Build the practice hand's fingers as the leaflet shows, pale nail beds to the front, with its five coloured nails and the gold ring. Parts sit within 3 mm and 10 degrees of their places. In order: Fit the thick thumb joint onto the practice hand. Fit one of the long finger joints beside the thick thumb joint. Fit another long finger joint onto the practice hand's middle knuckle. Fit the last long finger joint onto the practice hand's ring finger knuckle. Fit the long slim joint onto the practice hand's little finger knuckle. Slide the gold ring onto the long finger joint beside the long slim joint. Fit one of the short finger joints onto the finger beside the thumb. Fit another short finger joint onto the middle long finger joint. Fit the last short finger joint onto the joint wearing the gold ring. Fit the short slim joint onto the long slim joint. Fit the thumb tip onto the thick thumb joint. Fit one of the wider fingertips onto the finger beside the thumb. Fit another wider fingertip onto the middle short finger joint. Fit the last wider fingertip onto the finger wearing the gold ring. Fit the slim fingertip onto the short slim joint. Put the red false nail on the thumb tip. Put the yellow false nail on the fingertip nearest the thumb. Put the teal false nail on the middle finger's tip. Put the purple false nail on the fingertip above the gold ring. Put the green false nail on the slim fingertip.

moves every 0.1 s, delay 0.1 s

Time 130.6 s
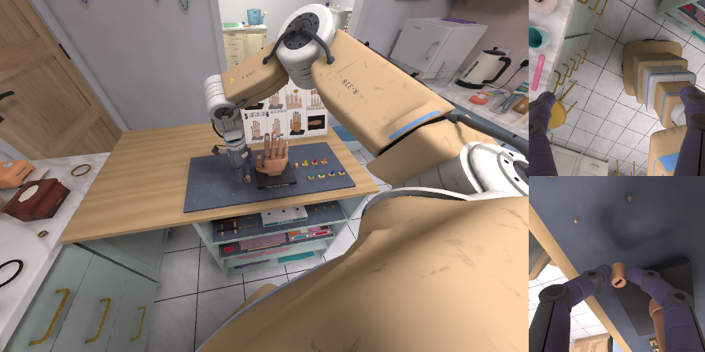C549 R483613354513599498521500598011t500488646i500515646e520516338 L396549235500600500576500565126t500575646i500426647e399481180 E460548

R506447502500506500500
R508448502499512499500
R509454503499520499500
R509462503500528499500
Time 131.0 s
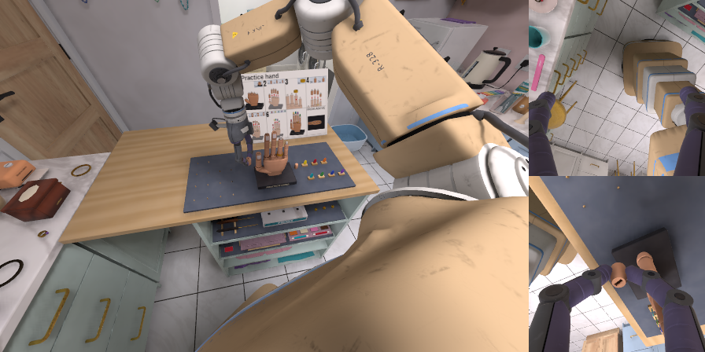C548 R486592355513599495537500593011t500488646i500515646e525504335 L396549235500600500576500565126t500575646i500426647e399482181 E460548

R509468504500531500500
R510470504500532500500e505487494
R512471504499532499500e505485492
R513472504500532499500e506487494
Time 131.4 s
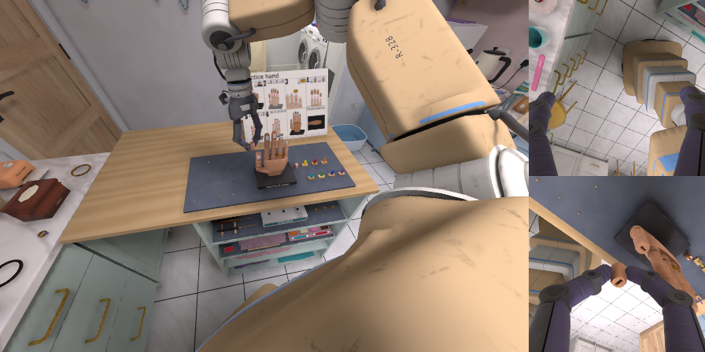C549 R489579357509599490574500567011t500488646i500515646e529498333 L396549235500600500576500565126t500575646i500426647e399481180 E460548

R514474505500532500500e509489496
R516477506500532500500e510490496
R518478507500532500500e511490496
R519479507500532499500e512491496
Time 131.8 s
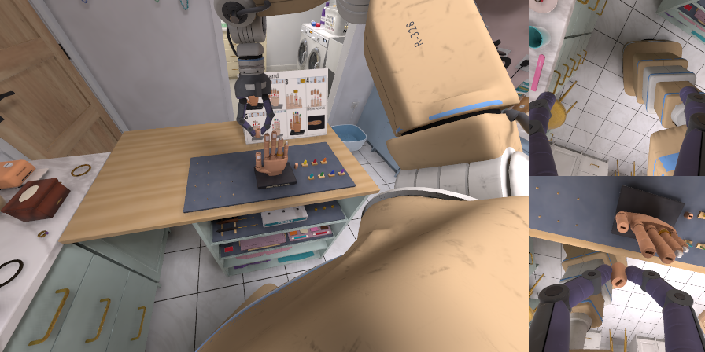C549 R495570360503599487596500527011t500488646i500515646e535493332 L396549235500600500576500565126t500575646i500426647e399481180 E460548

R522482508500532499500e515493498
R524487509500532500500e518495501
R525495510500531500500
R525502510500529500500
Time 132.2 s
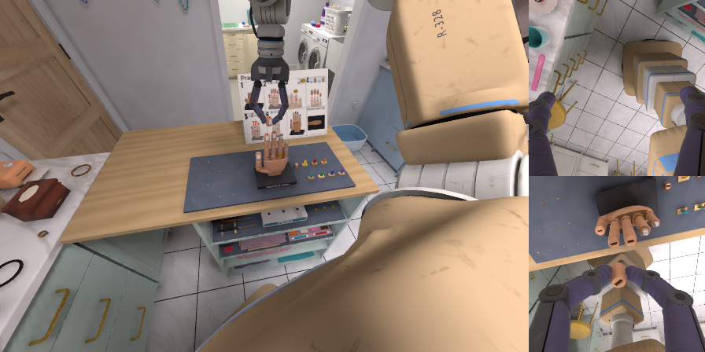C548 R504564364497599486598500481011t500488646i500515646e544491332 L396549235500600500576500565126t500575646i500426647e399482181 E460548

R523511509500529500500
R518519507500528499500
R512523504500524499500
R506522501500519500500
